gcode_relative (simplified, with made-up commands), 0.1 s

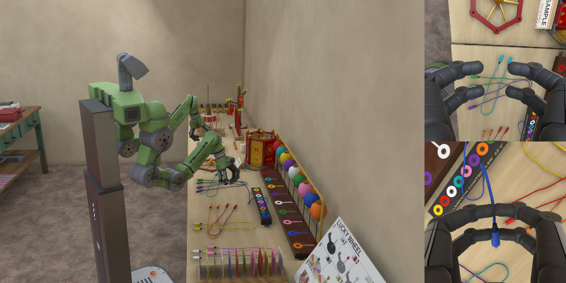R 492 -195 141, 26 -38 -89, -95 -25 -18, 0, tips 18 -6 129, 18 5 129, -18 10 128, -18 -11 128. L 560 247 237, 29 3 -96, 87 -42 25, 28, tips 18 22 131, 18 -22 131, -18 -22 131, -18 22 131. Base. Camera -511 -1654 1019, 48 80 -34, 86 -52 0

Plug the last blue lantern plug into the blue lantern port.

T1 G91 G1 X10.5 Y-26.3 Z3.2 A-3.3 B-2.2 C-1.2 S0.6
T2 G91 G1 X0.0 Y0.0 Z0.0 A0.0 B0.0 C0.0 S28.5
